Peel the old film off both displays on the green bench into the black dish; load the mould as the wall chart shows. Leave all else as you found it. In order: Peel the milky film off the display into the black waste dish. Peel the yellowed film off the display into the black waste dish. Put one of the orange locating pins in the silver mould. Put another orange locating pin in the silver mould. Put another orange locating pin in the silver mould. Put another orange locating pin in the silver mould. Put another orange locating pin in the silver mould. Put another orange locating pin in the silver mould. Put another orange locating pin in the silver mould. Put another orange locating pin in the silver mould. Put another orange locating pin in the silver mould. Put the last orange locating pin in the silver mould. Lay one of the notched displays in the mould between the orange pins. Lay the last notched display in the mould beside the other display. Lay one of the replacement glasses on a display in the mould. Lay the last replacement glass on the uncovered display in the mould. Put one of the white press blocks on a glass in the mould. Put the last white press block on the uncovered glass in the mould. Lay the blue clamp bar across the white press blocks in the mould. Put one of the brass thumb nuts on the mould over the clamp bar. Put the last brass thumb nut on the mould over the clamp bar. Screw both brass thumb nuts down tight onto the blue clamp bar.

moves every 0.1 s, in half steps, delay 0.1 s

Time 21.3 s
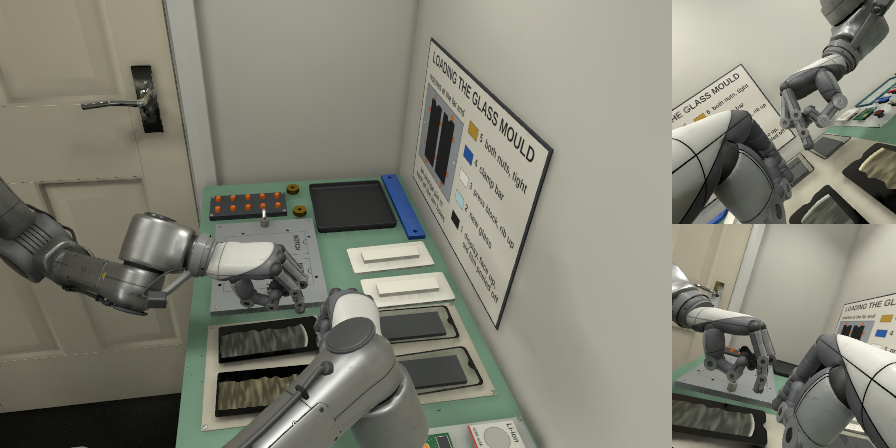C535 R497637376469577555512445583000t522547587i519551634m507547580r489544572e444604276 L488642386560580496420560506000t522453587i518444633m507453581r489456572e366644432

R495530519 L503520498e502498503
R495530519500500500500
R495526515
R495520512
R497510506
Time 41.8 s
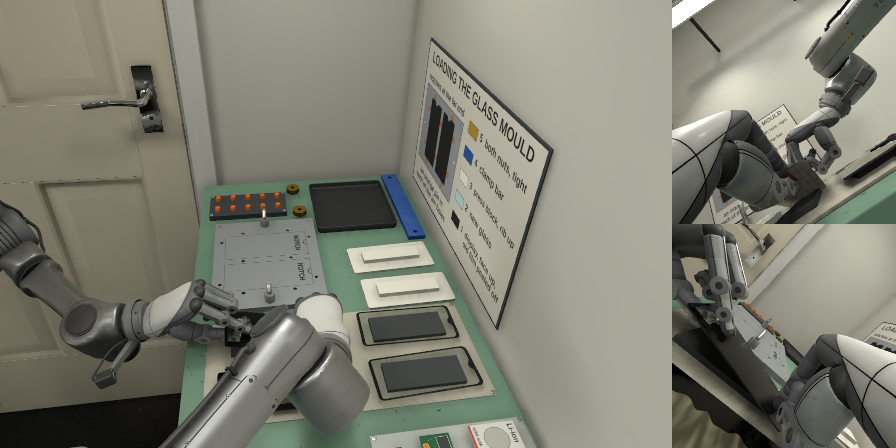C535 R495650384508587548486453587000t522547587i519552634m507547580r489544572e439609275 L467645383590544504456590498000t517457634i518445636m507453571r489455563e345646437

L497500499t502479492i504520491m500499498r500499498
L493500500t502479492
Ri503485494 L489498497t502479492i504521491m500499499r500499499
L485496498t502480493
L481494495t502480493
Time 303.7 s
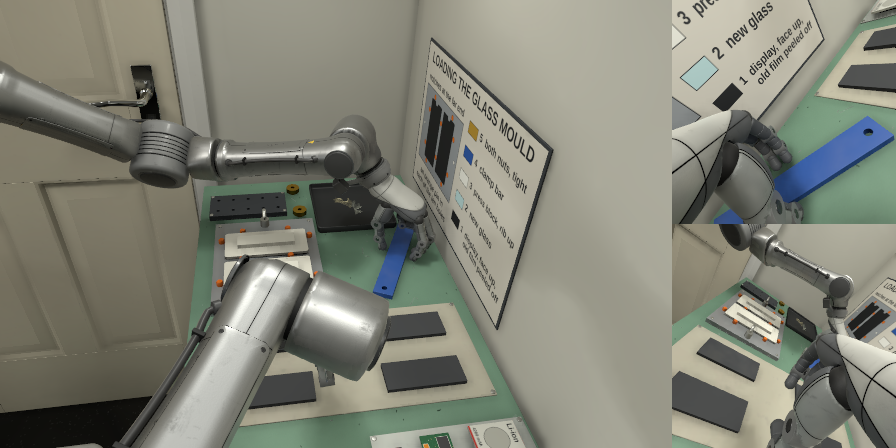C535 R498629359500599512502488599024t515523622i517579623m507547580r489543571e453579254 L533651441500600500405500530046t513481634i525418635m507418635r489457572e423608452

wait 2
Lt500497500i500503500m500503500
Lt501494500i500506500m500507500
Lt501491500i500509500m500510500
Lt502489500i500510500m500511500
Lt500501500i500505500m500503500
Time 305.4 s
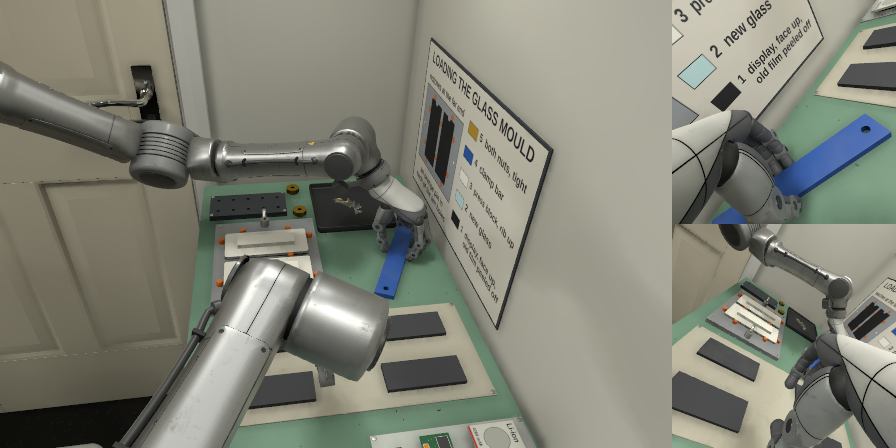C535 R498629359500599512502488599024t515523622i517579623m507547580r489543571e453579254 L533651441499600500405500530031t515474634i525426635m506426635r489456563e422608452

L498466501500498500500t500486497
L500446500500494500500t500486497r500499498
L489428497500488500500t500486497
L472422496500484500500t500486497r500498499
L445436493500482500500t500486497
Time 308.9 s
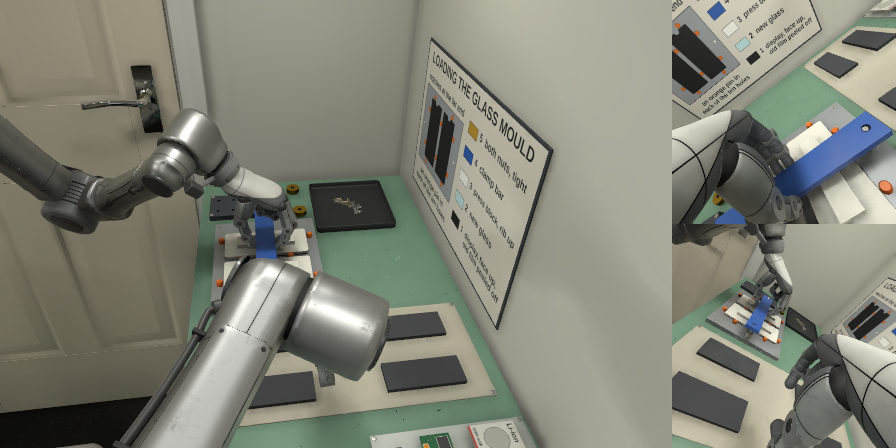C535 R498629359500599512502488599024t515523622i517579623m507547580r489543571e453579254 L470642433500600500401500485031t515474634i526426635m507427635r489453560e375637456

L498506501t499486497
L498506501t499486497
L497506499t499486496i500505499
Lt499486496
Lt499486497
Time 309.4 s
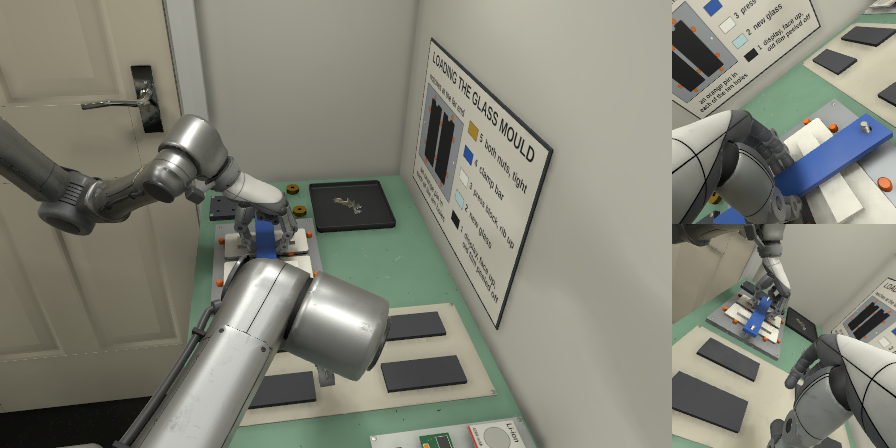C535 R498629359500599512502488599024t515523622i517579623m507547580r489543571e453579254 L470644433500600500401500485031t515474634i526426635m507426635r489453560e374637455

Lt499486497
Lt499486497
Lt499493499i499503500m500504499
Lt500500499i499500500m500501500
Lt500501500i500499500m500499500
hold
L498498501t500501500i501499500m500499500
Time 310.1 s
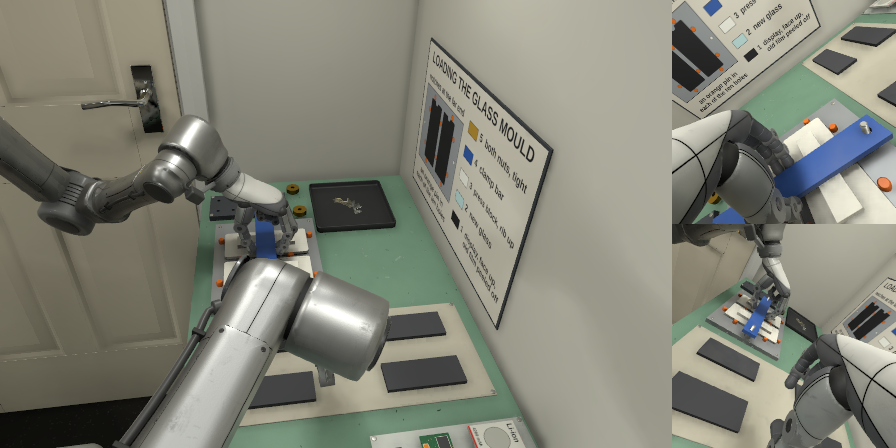C535 R498629359500599512502488599024t515523622i517579623m507547580r489543571e453579254 L470644433500600500401500485035t514476634i526425635m507425636r489453560e374637455

Li500499500
Lt500503500i500497500m500497500
hold
Lt500501500m500496499r500502504
Li500499500r500503507
L497494499m499499500r500503507
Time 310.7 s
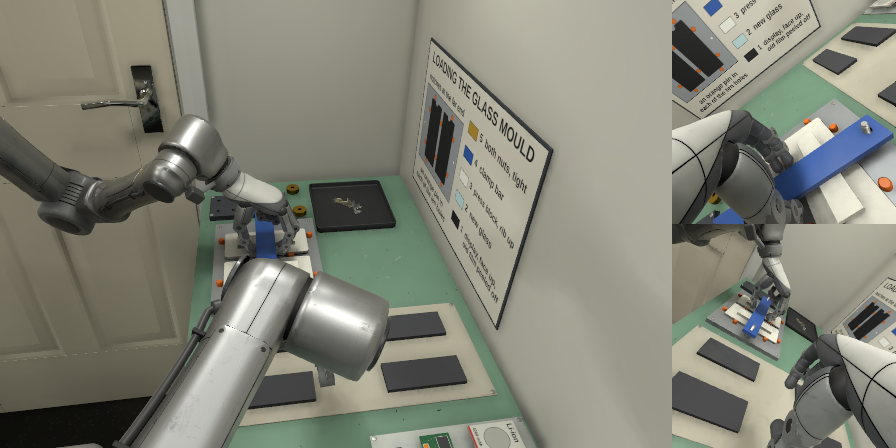C535 R498629359500599512502488599024t515523622i517579623m507547580r489543571e453579254 L470644433500600500401500485041t514478634i526422635m508420635r489455564e374637455

L497484499500498500500r500501506
L499470498500492500500i500499500r500500504
L499458498500482500500
L500452504500474500500
L504454514500468500500r500500501e546492487
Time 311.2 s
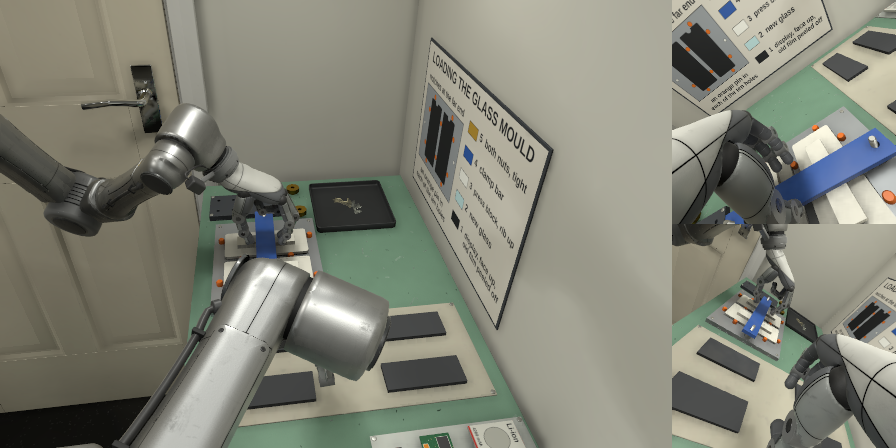C535 R498629359500599512502488599024t515523622i517579623m507547580r489543571e453579254 L470636433500600499404500474041t514478634i526420635m507420635r489456571e380637453

L507466528500464500500e542490492
L512482544501462502500e532490495
L515492556501464502500
L517496560502464499500
L517498560502464499500
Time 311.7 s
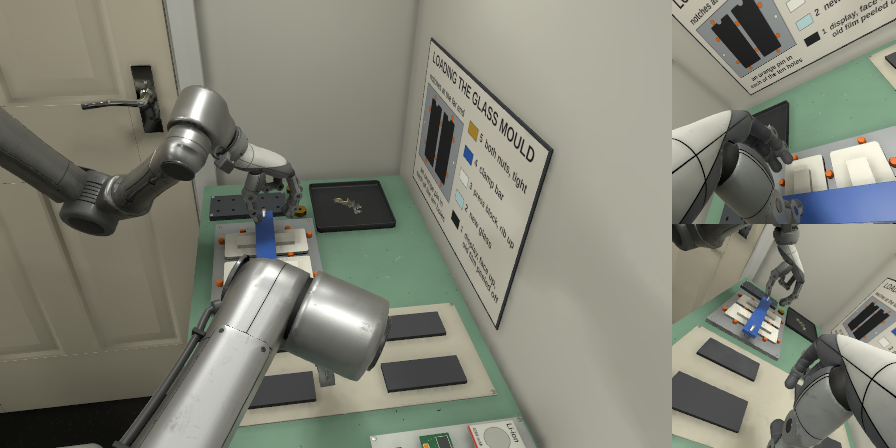C535 R498629359500599512502488599024t515523622i517579623m507547580r489543571e453579254 L474631445500600499418500443041t514478634i526420635m507420635r489456571e387634452

L517500560502464499500
L515498561502464499500
L515498561502464499500
L518498562503464501500
L518498562503464501500
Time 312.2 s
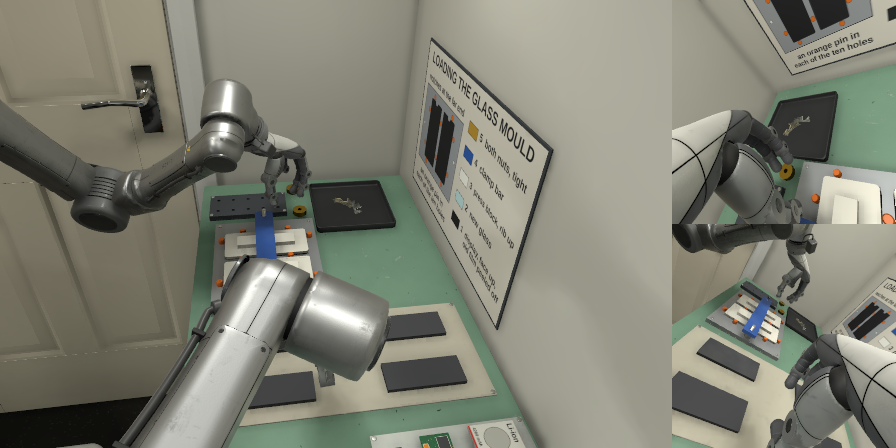C535 R498629359500599512502488599024t515523622i517579623m507547580r489543571e453579254 L479632461500600500440500420041t514478634i526420635m507420635r489456571e393632452

L515502556502464499500e527482507
L513508550502464499500
L511522542502472499500
L508540530500484500500
L503548521500492500500
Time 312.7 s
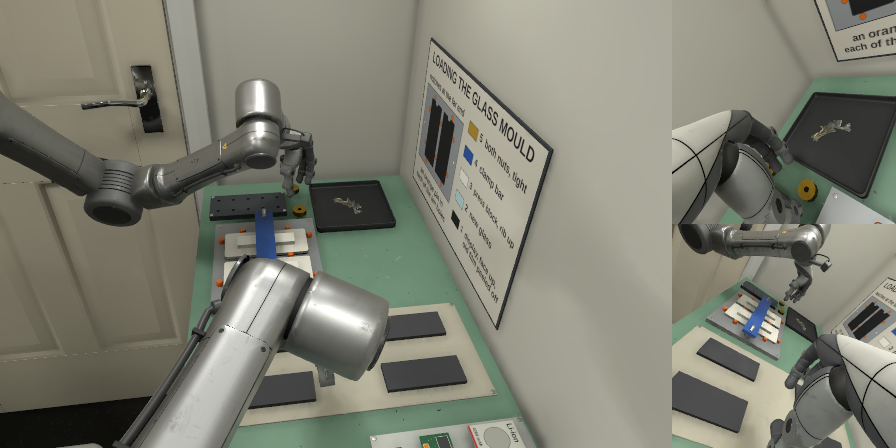C535 R498629359500599512502488599024t515523622i517579623m507547580r489543571e453579254 L483637473500600500464500407041t514478634i526420635m507420635r489456571e397629452

L499542510
L498528501
hold
hold
L497498499
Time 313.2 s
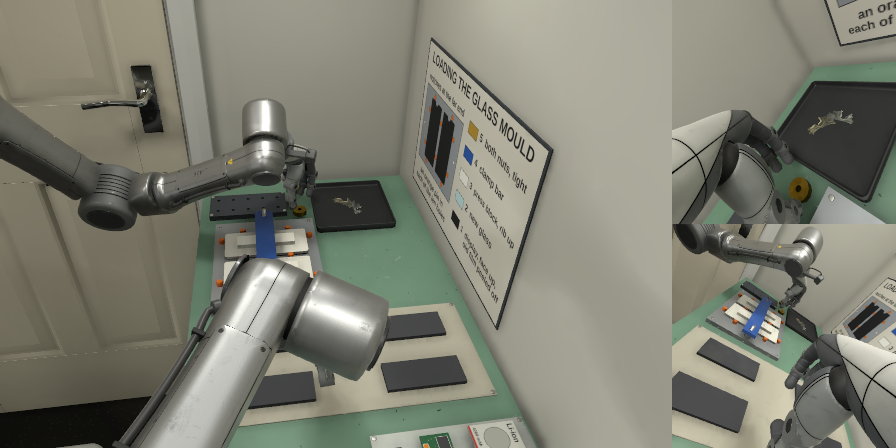C535 R498629359500599512502488599024t515523622i517579623m507547580r489543571e453579254 L484643475500600500465500406041t514478634i526420635m507420635r489456571e395631451

hold
L498502501t500498501i499504500m500503500
L499508498t500498500i499502500m500502500
L499514498502498499500t500493499i499504499m500504499r500500498
L496516498t500498500i500501500m500501500r500501500
L496516498500498500500t500497500i500502500m500502500
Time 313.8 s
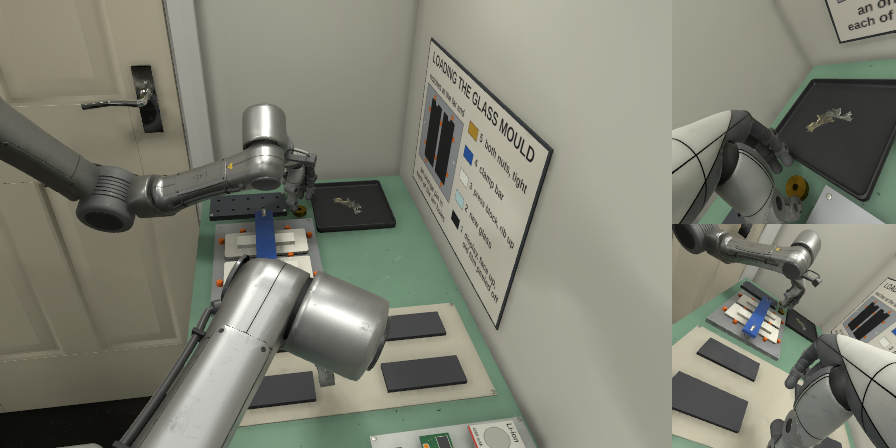C535 R498629359500599512502488599024t515523622i517579623m507547580r489543571e453579254 L484646475500600500466501406033t515474634i525424635m506424635r489456570e394632451

L497516499t500502501i501499501m500500501r500500501
L500514500
L499514498i500499500
L497510499
hold
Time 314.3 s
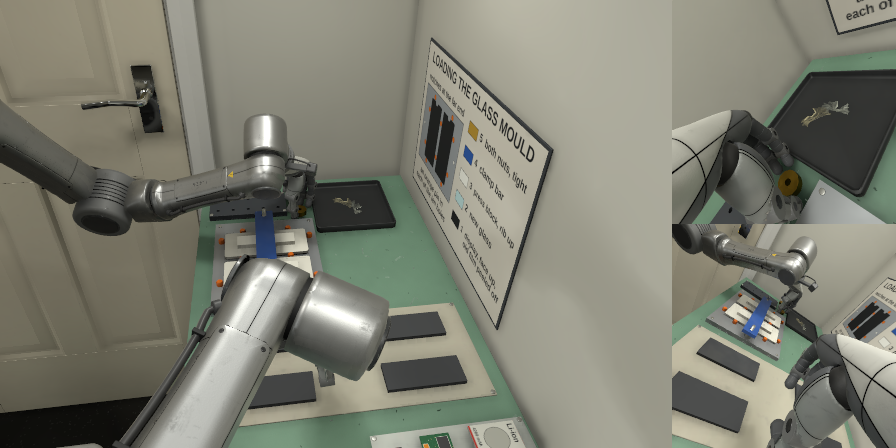C535 R498629359500599512502488599024t515523622i517579623m507547580r489543571e453579254 L483650475500600500466500406034t515474634i526424635m506424636r489457571e393633450

Lt500501500
Lm500500499
hold
Lt501496500i500503500m500505500
Lt501493500i500507500m500508500
Lt502490500i500510500m500510500
Lt501496500i500505500m500505500
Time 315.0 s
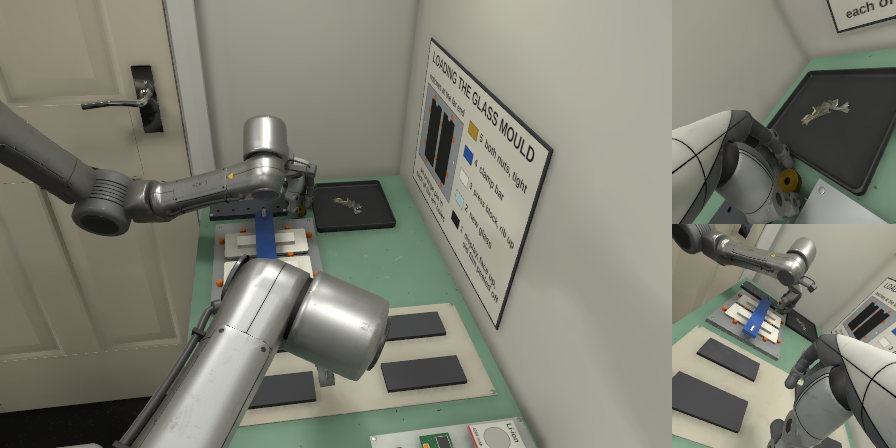C535 R498629359500599512502488599024t515523622i517579623m507547580r489543571e453579254 L483650475500600500466500406024t515470635i526430636m507430636r489457571e393633450

Lt500499500i500501500m500501500
Lt501493498i500502499m500503498r500500499
Lt501487496i499505498m500506497r500500497
Lt502483495i499507498m500508497
Lt501485496m500508497r500500497
Lt501487497i499505499r500500497
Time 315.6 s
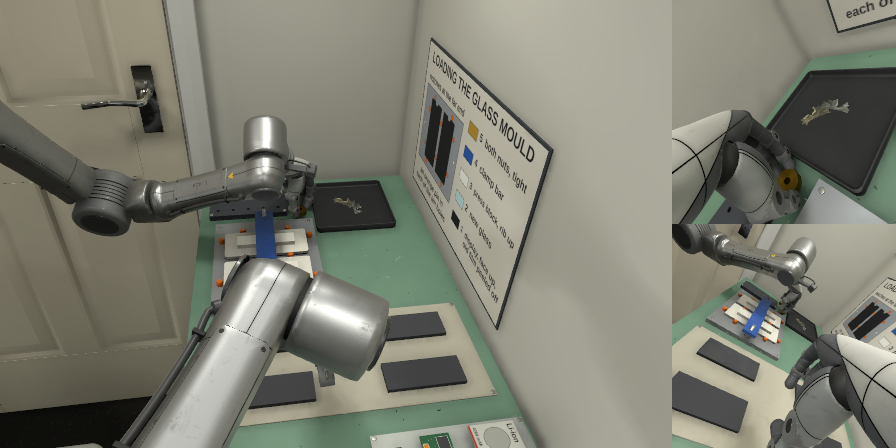C535 R498629359500599512502488599024t515523622i517579623m507547580r489543571e453579254 L483650475500600500467500406021t515468634i526431635m507430636r489456568e393633450

Lt501490498m500507498r500500497
Lt501490498r500499497
Lt501489497i499504499r500499497
L497490499t501488497m499506498r500499497
L497478499500502500500e508492509
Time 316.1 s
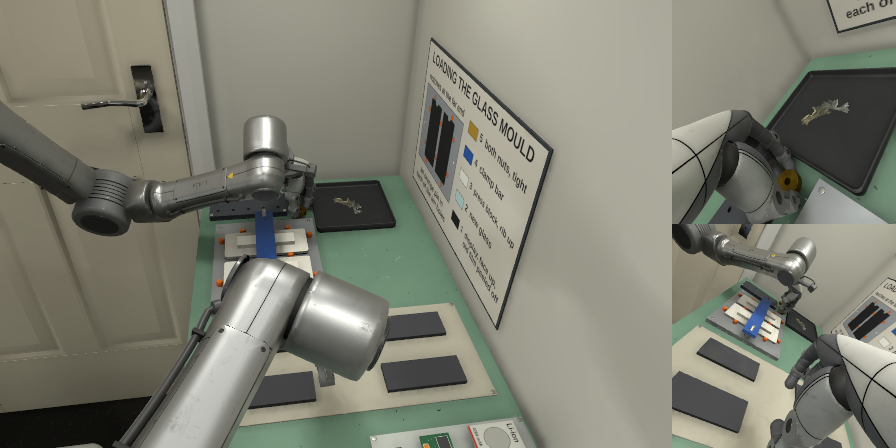C535 R498629359500599512502488599024t515523622i517579623m507547580r489543571e453579254 L483650475500600500466500406022t515469634i525431635m507430636r489455563e393633450

L499456498500510500500t501489497r500499498e510486517
L500428496500520500500e514482524
L496422477500528500500t501488497i500505499r500499498e512486521
L491438442500534500500t501487497m500507497r500499499e505496504
L487464412500536500500t501486496i499506498m500508497e497508488
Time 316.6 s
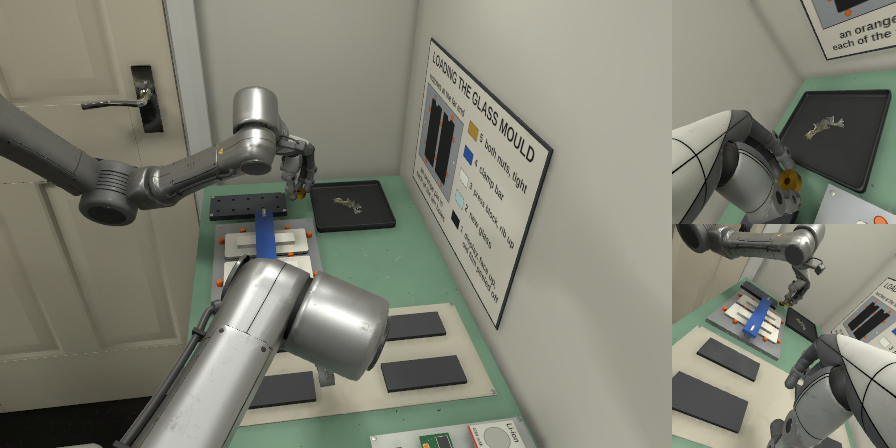C535 R498629359500599512502488599024t515523622i517579623m507547580r489543571e453579254 L483635469500600500449500414022t515469634i526431636m506430636r489454560e394630454

L485484395500536500500t501485496i499507498e494514474
L484498386498534501500t501485496e492518467
L485500384498534501500t501485496i499506498e494516466
L485502384498534501500t501485496e498516466
L486500385498534501500t501485496e500514465
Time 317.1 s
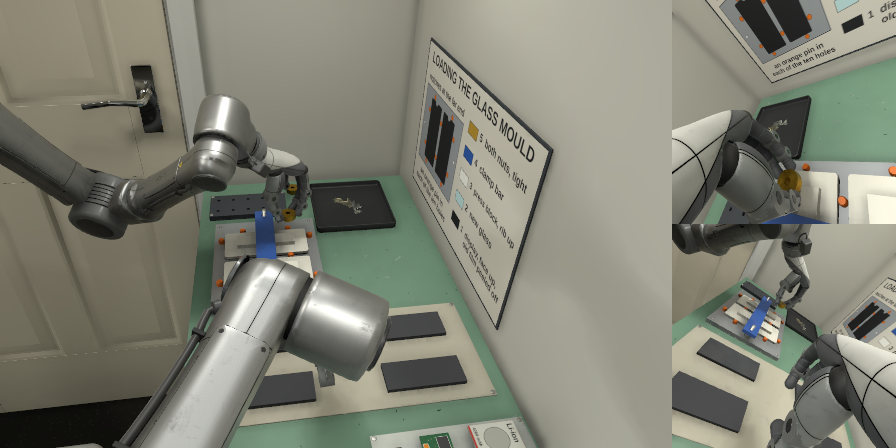C535 R498629359500599512502488599024t515523622i517579623m507547580r489543571e453579254 L479633440500600501425501434021t515468634i526431635m506430636r489454560e392634446

L486500385498534501500t501485496e502512464
L485500384498536501500t501485496e505510465
L484502391498534501500t501485496e506508466
L486502401498530501500t501485496e507506468
L490504424497522499500t501485496
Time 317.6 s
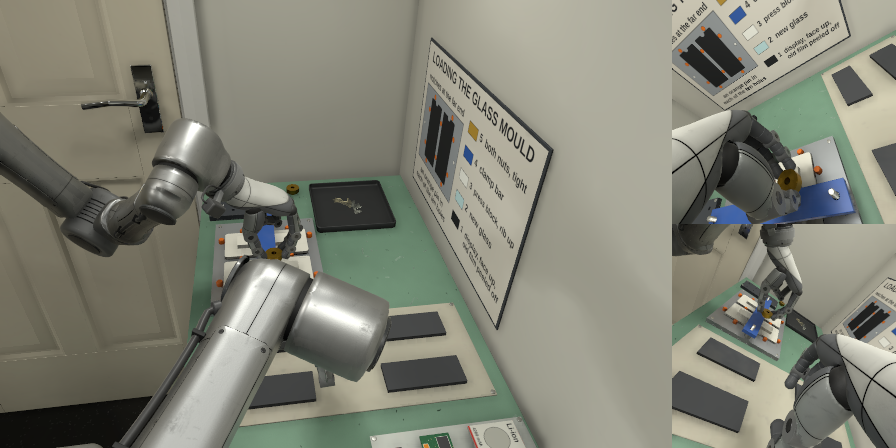C535 R498629359500599512502488599024t515523622i517579623m507547580r489543571e453579254 L475634411500600501408500460021t515468634i526431635m506430636r489454560e393637438

L493512457497512499500t501485496
L495514484t501485496
Lt501485496
L498502501t501485496
Lt501485496m500509496
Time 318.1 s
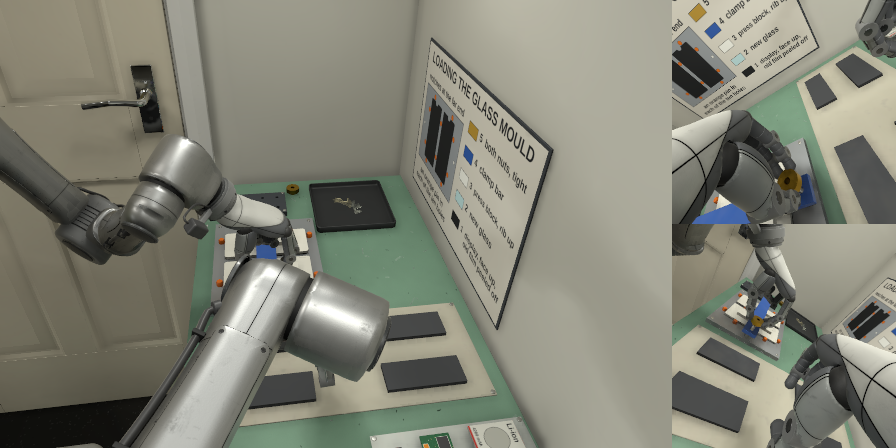C535 R498629359500599512502488599024t515523622i517579623m507547580r489543571e453579254 L474636406500600500406500465021t515468634i526431635m506430636r489454560e392638436

Lt501485496
Lt501485496
Lt501485496m500508497
L499498503t501485496
Lt501485496
Lt501485496
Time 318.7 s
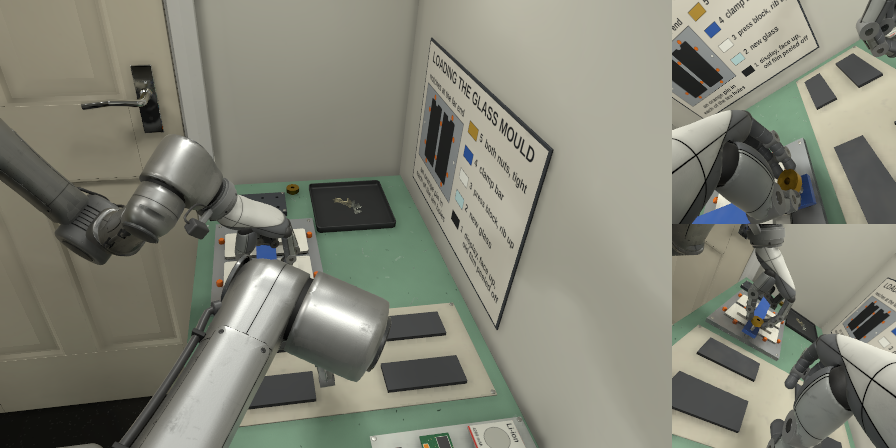C535 R498629359500599512502488599024t515523622i517579623m507547580r489543571e453579254 L475636406500600500406500465021t515469634i526432635m507431636r489454560e392638436

Lt501485496
Lt501485496
Lt501485496
L496502500t501485496
L496506500t501485496
L497508502t501485496
L497508502t501485496
L498508501t501485496
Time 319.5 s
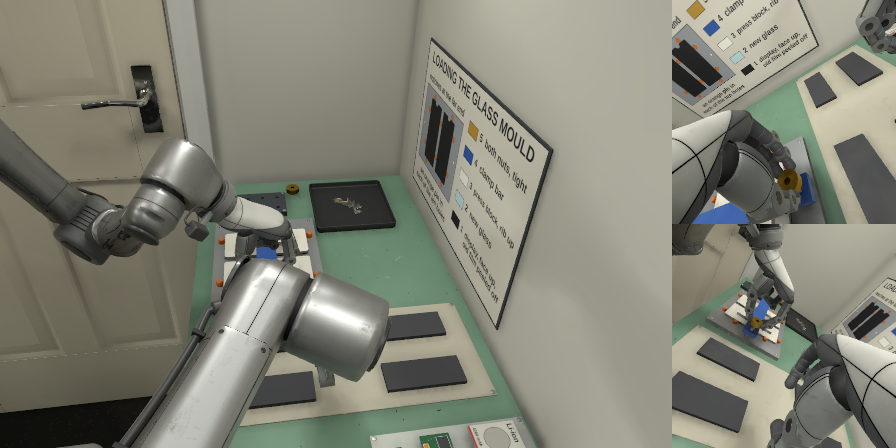C535 R498629359500599512502488599024t515523622i517579623m507547580r489543571e453579254 L474638406500600500406500465021t515469634i526432635m507431636r489454560e390639436

L498508501t501485496
Lt501485496
Lt501485496
L498498501t501485496
Lt501485496
Lt501489497i499505499m500506498
Lt500496499i500502499m500502499
Lt500501500i500499500m500499500
hold
Li500499500m500499500
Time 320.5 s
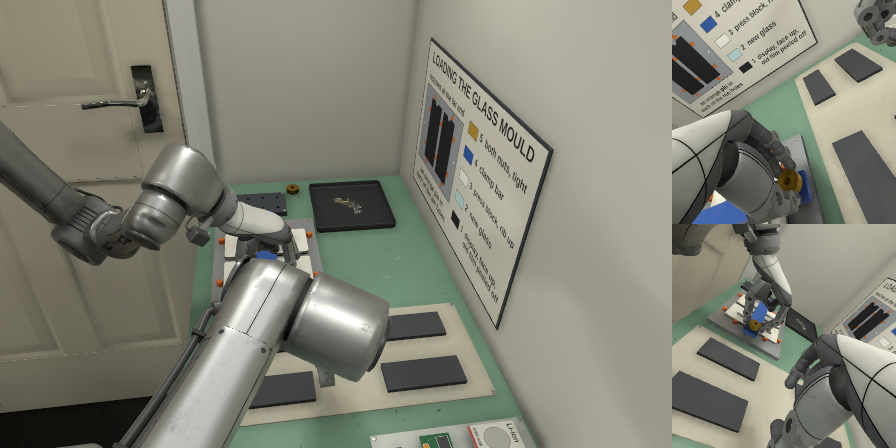C535 R498629359500599512502488599024t515523622i517579623m507547580r489543571e453579254 L474640406500600500406500465025t515471635i526430635m507429636r489454560e389639436

Lt500501500i500499500m500499500
Lt500503500i500497500m500497500
Lt499506500i500494500m500495500r500501503
Lt499504500i500495500r500502506
Lt500502500r500503507
Lr500502507
hold
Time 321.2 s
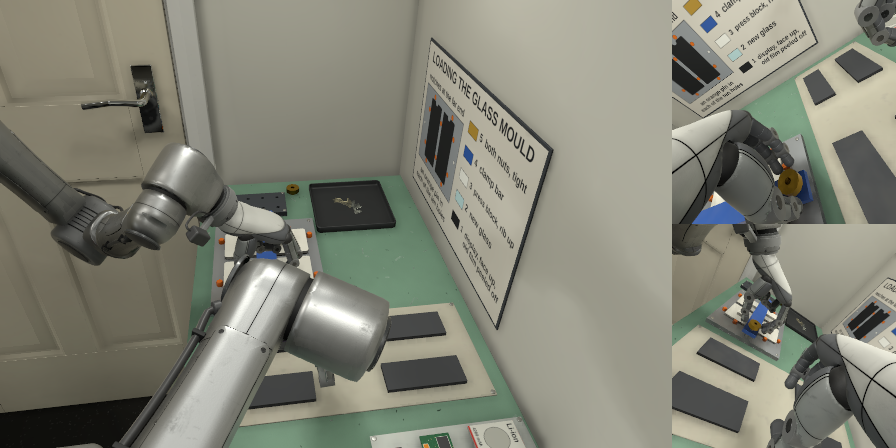C535 R498629359500599512502488599024t515523622i517579623m507547580r489543571e453579254 L474640406500600500406500465035t514475635i526424635m507424636r489456567e389639436

Lr500500503
L497488499
L498474504500498500500
L499462522500490500500
L500458544500482500500
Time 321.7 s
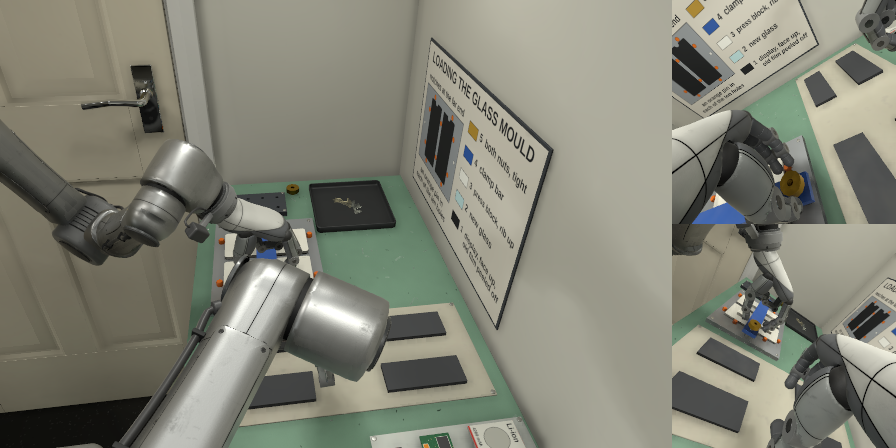C535 R498629359500599512502488599024t515523622i517579623m507547580r489543571e453579254 L474636407500600500407500463036t514476634i526424635m507424636r489457571e392638436

L502472573500478500500
L502488598500476500500e498490540
L502498610501476502500e492490549
L503498612502476499500e493488546
L505498611502474499500e492490542
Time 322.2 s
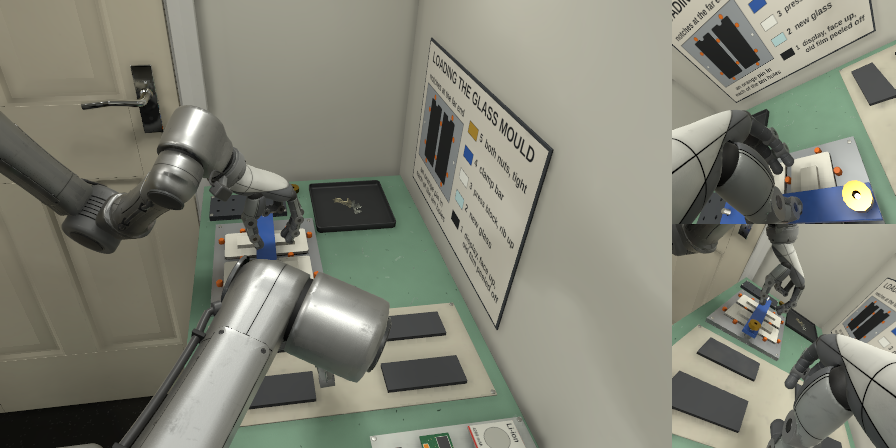C535 R498629359500599512502488599024t515523622i517579623m507547580r489543571e453579254 L476632429500600499416499445036t514476634i526424635m507424636r489457571e392635445

L505498611502474499500e493488539
L504498609502476499500e495486538
L502498610502476499500e496484540
L502500610502474499500e499482538
L504498609502474499500
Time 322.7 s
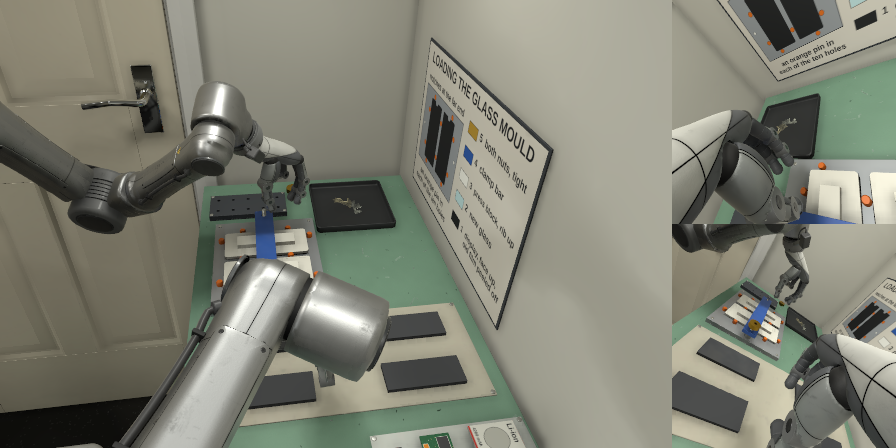C535 R498629359500599512502488599024t515523622i517579623m507547580r489543571e453579254 L478632458500600499431500428036t514476634i526424635m507424636r489457571e390632455

L504498609502476499500
L505500606502476499500
L503514596502478499500
L503530575502482499500
L500536544502490499500
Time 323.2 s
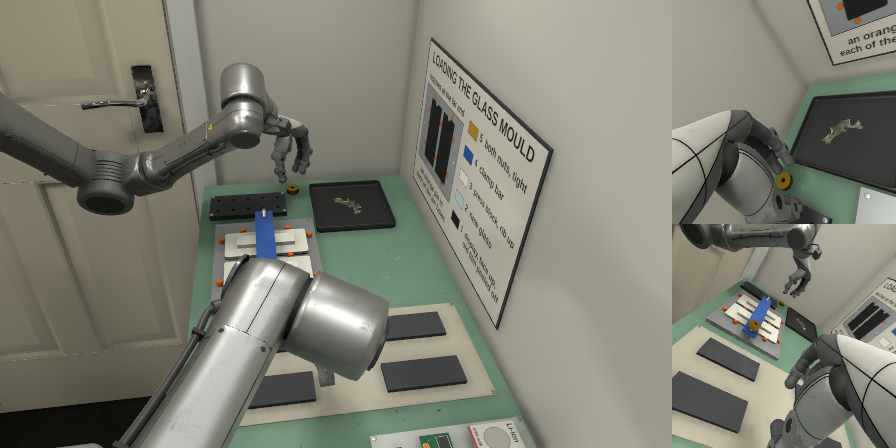C535 R498629359500599512502488599024t515523622i517579623m507547580r489543571e453579254 L479634486500600499448499415036t514476634i526424635m507424636r489457571e390628462

L499534517502494499500
L498522504502492499500e497502499
L498510504502488499500
L496504509500478500500
L496508514500468500500
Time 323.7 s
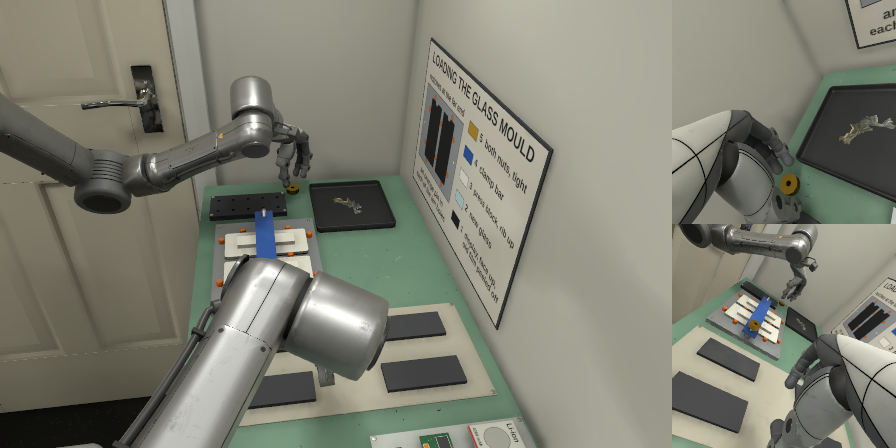C535 R498629359500599512502488599024t515523622i517579623m507547580r489543571e453579254 L479640491501600500457500410036t514476634i526424635m507424636r489457571e389629461

L496506516501462502500
L497506518501462502500
L496506516502462499500
L496506516502464499500
L495504512500472500500
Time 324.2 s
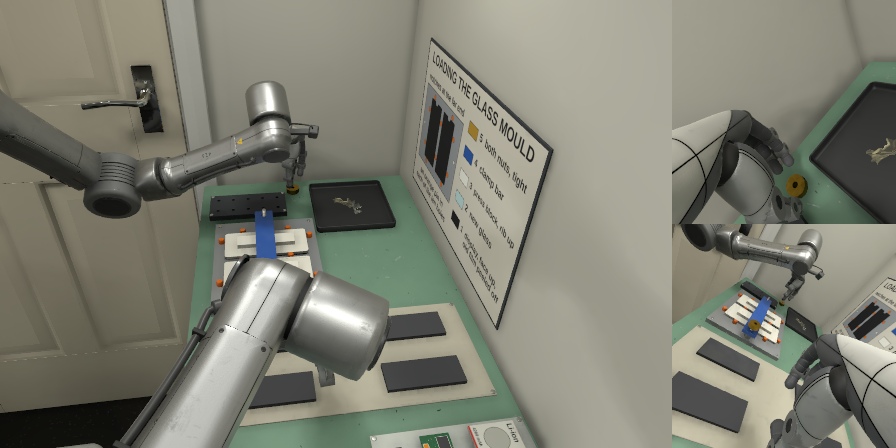C535 R498629359500599512502488599024t515523622i517579623m507547580r489543571e453579254 L479643495501600500489500401036t514476634i526424635m507424636r489457571e396628456

L497502506501482502500
L498500504
L498498501500498500500
hold
L497498499
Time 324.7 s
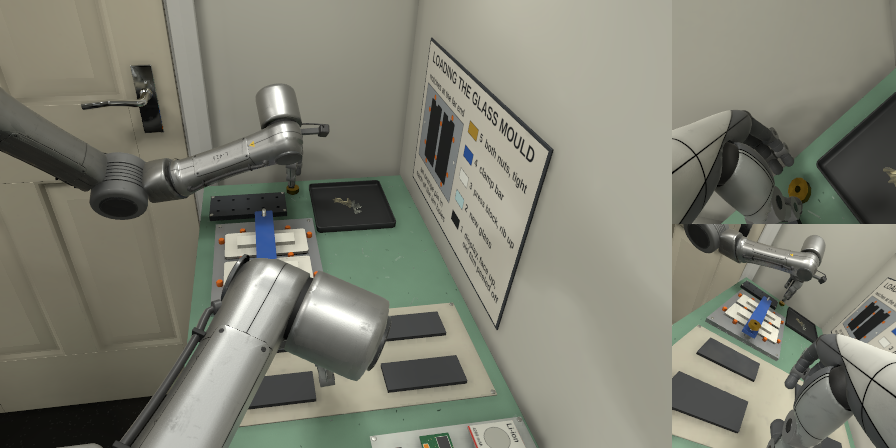C535 R498629359500599512502488599024t515523622i517579623m507547580r489543571e453579254 L479643497500600500501500400036t514476634i526424635m507424636r489457571e399627455

hold
hold
L499504498
L497512499
L497516499
L497516499
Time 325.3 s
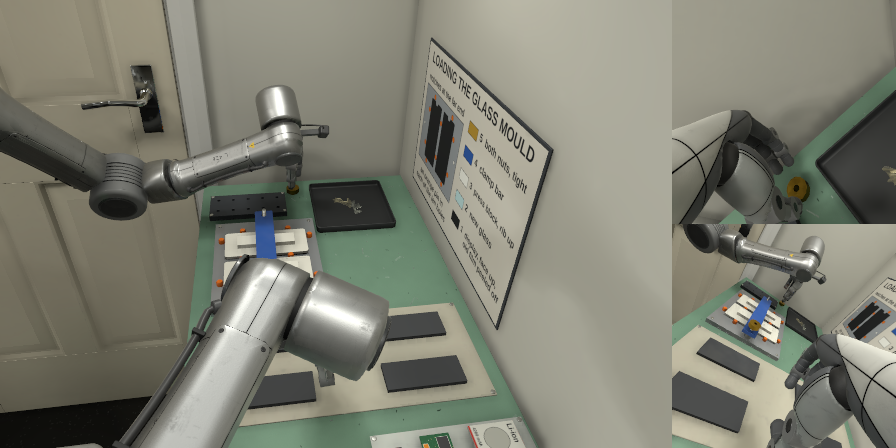C535 R498629359500599512502488599024t515523622i517579623m507547580r489543571e453579254 L478645497500600500501500400036t514476634i526424635m507424636r489457571e398628455

L499516498
L497516499
L497514499
L499510498
L499504498
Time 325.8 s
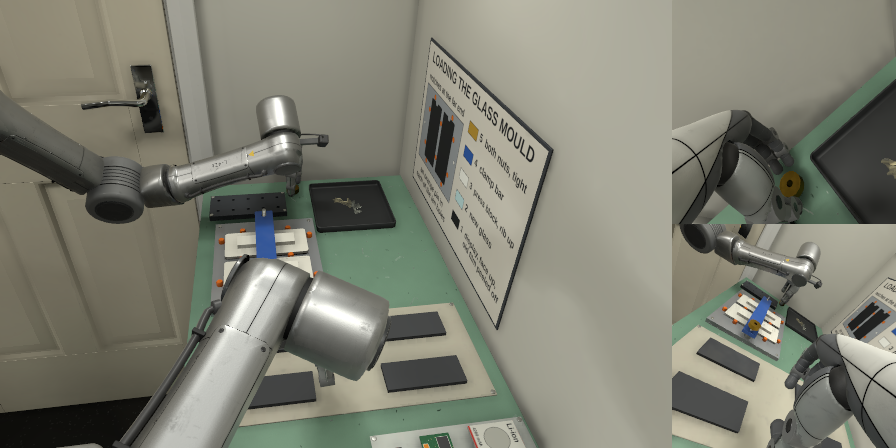C535 R498629359500599512502488599024t515523622i517579623m507547580r489543571e453579254 L478650497500600500501500400036t514476634i526424635m507424636r489457571e397629454

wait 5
L499498498
hold
hold
hold
Lt501495500i500503500m500505500
Lt501492500i500507500m500508500
Lt502490500i500510500m500510499
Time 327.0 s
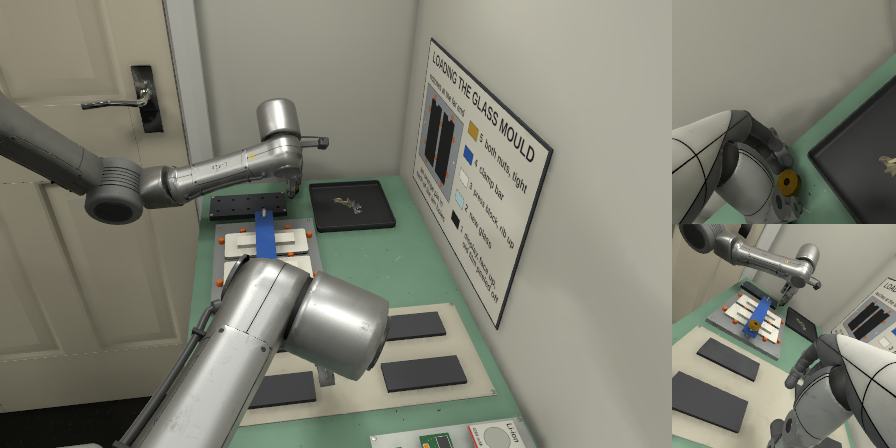C535 R498629359500599512502488599024t515523622i517579623m507547580r489543571e453579254 L478650497500600500501500400034t514474634i526424635m507425636r489457571e397629454

Lt501495500i499505500
Lt500498499i499500500m500502499
Lt501492497i499502499m500504498r500500499
Lt501486496i499505498m500506497r500500497
Lt501484496i499507498m500508497
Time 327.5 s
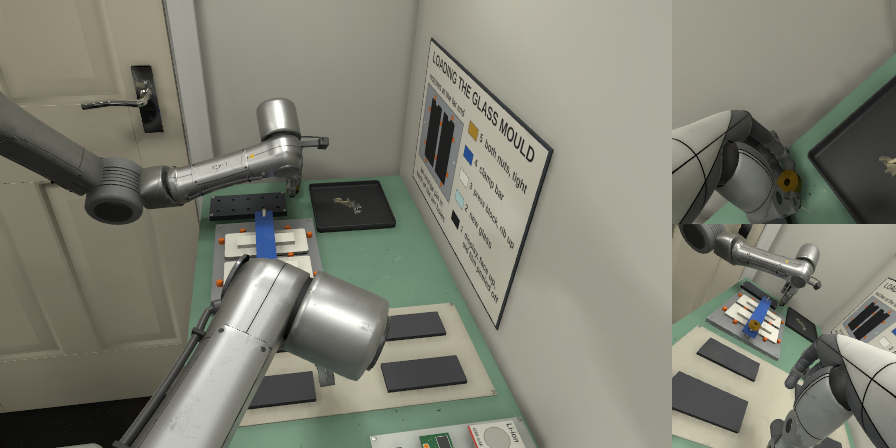C535 R498629359500599512502488599024t515523622i517579623m507547580r489543571e453579254 L478650497500600500501500400023t515469634i526430635m507431636r489457571e397629454

Lt501485496r500500497
Lt501485496r500500497
Lt501485496r500500497
Lt501485496r500499497
Lt501485496r500499497
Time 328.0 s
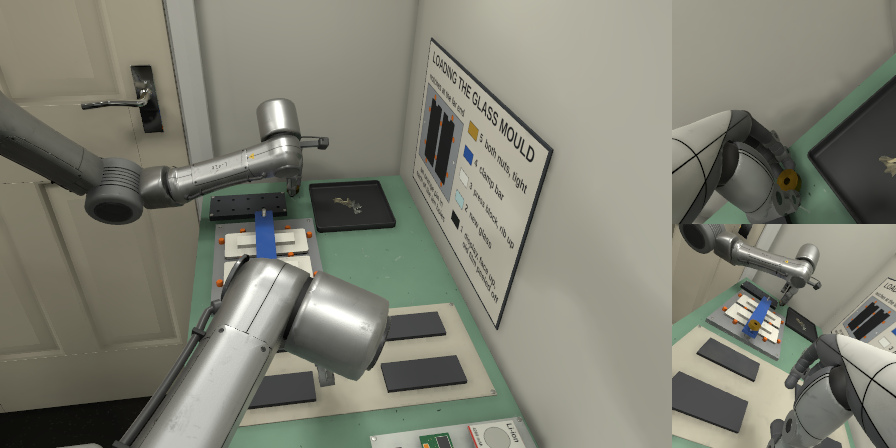C535 R498629359500599512502488599024t515523622i517579623m507547580r489543571e453579254 L478650497500600500501500400022t515468634i526431635m507431636r489457566e397629454

Rt500499501i500502502m500500501 Lt501485496r500499497
Rt498494506i500509508m499501512 Lt501486496r500499497
Rt496483511i502521512m498515537 Lt501486496
Rt495473510i506526509m499538550 Lt501486496r500499498
Rt496476505i508521503m501561539 Lt501486496r500498499
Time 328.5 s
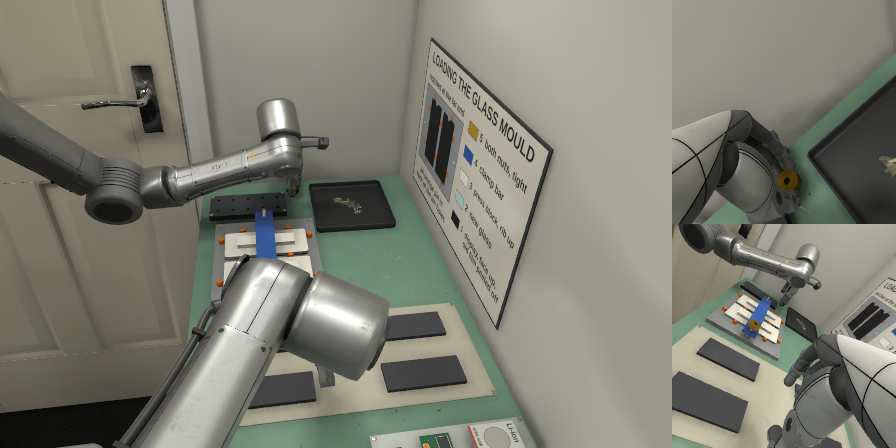C535 R498629359500599512502488599048t512510632i518596634m505554608r489543571e453579254 L478650497500600500501500400021t515468634i526431635m507431636r489455561e397629454

Rm502543518 Lt501486496m499508497
Rt499494498i503504499m501527502 Lt501486496
Rm500510499 Lt500486496
Lt500486496
R494500506500502500500t501505501i500496501m500496500 L497492499t500486496
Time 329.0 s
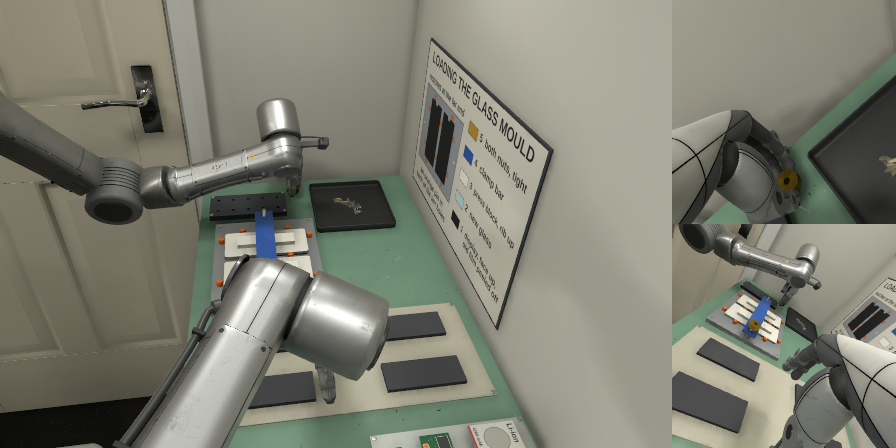C535 R498629359500599512502488599104t509491633i525613635m507611636r489543571e453579254 L478650497500600500501500400021t515468634i526430635m506431636r489453560e397629454

R488500519498506501500t501509501i500492501m500491500 L497480499t500486496
R477502539497510499500t502511501i500490501m500489500 L499462498500508500500t500486496e505490516
R467504562496516500500t502511500i500490500m500489500 L499444498500518500500t500486496e501486525
R458504574496520500500t502510500i500490500m500490500 L496436493500528500500t500486496
R456504579496520500500t502510500i500491500m500489500 L492436482500532500500t500486496
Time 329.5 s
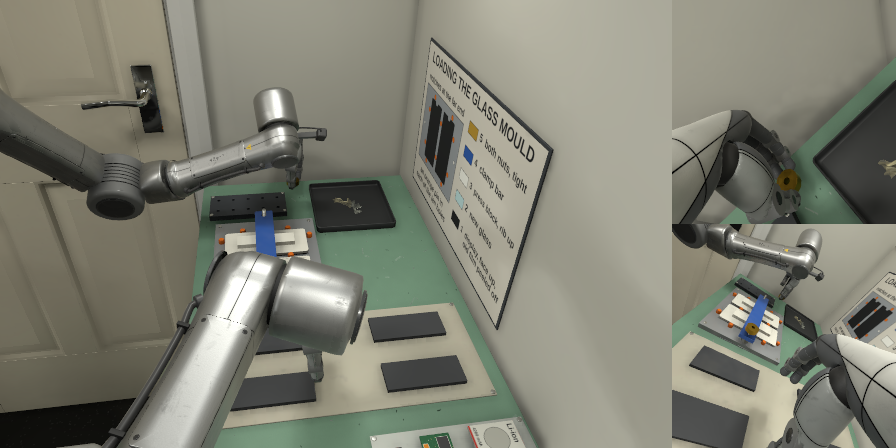C535 R493630369500600509511491599078t511504634i525599636m506598636r489543571e455583261 L478642497500600500492500400021t515468634i526430635m506431636r489453560e396627458

R455506578496520500500t502510500i500491499m500489499 L484450461500534500500t500486496
R457506577496522500500t502511500i500491499m500489499 L479472438500536500500t500486496
R457508577494522501500t502510500i500490500m500490500 L475490422500536500500t500486496
R457508577494520501500t502509500i500490500m500490500 L473496416498536501500t499486496
R457506577496520500500t501507500i500490500m500496500 L471500415498536501500t499486496e465522488
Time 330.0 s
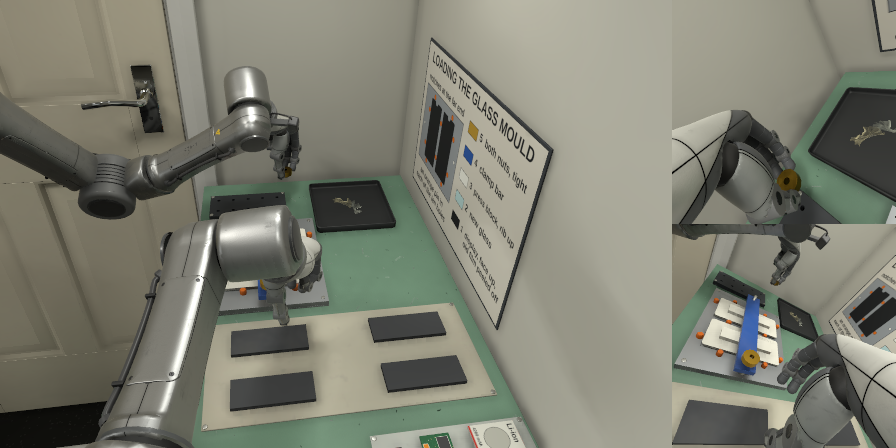C535 R483632390500600504530496595046t514520634i525584635m506581635r489543571e457592280 L474633483501600501461501408021t515468634i526430635m506431636r489453560e389631457

R457506577496520500500t500502500i500495500m500497500 L471502412498536501500t499486496e465520488
R464506565496518500500t500502500i500497500 L473502419498532501500t499486496e471518487
R476508542497512499500t500503500m500497500 L476502428498528501500t499486496
R486508520499506498500t500499500m500499500 L483506447498520501500t499486496
R494504506t500502500i500499500m500499500 L492512470500510500500t499486496
